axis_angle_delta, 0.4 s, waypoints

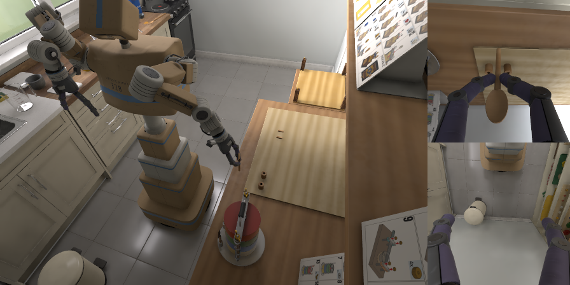R 345 -29 392, 0 0 -100, 0 100 0, 126, tips 0 -74 146, 0 74 147. L 225 567 137, -3 46 -89, -100 -7 0, 3, tips 0 9 145, 0 -11 146. Base. Camera 840 727 957, -62 -27 -74, -32 94 -7

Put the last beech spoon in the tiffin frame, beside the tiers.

right position: 0.0 -0.1 0.0; rotation: 0.63 -0.76 0.14 0.1
left position: 0.0 -0.1 0.1; rotation: 0.97 -0.16 0.17 0.1; gripper: 0.0; thumb: 0.0 -1.1 -0.5; index: 0.0 1.9 -0.9
base: 6.7 -0.5 0.2
